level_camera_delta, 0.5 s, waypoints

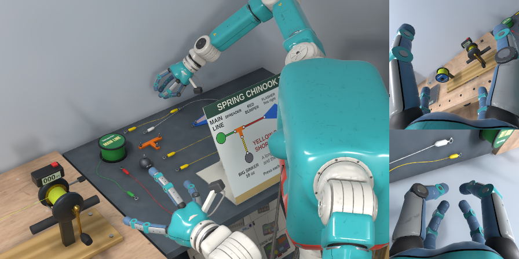R -139 1131 1844, -73 67 -12, -68 -73 6, 26, tips 0 -20 123, 20 0 123, 0 20 123, -20 0 123. L -89 827 941, -64 7 76, 76 -5 64, 126, tips 0 73 123, 73 0 123, 0 -73 123, -73 0 123. Base. Camera 1258, -1 57 82, 100 3 0

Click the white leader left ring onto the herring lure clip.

R448508497458574495500i500500500m500500500r500500500 L500500500500500500500 B500500500
